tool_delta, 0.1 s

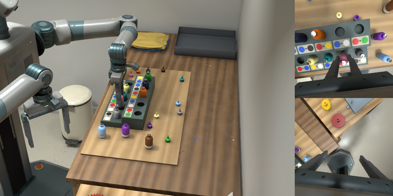R -351 963 1126, 0 100 0, -83 0 -56, 128. L -126 1118 1580, 0 100 0, -16 0 -99, 33. Base. Camera 1211, 0 57 82, 100 0 0

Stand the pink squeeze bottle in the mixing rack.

R500500500 L501500508500500500498 B500500500
